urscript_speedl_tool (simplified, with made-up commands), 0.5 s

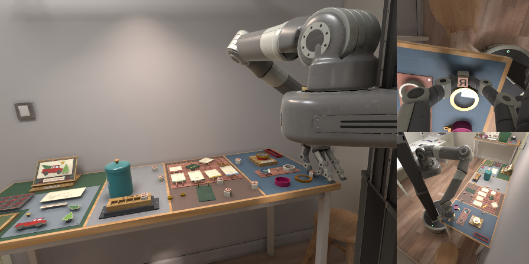R 483 401 911, 0 100 0, 30 0 -96, 18, tips 0 -22 176, 30 117 164, 0 20 178, -30 115 165. Base. Camera 433, -1 21 98, 100 7 0

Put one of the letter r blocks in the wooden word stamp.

speedl(in_tool([-0.024, -0.002, -0.061, 0.00, 0.00, -0.03]), a=5)
rq_move(249)
set_thumb([0.000, 0.000, 0.000])
set_index([0.000, -0.021, 0.014])
set_middle([0.000, 0.000, 0.000])
set_ring([0.000, -0.024, 0.015])
set_base([0.000, 0.000, 0.000])
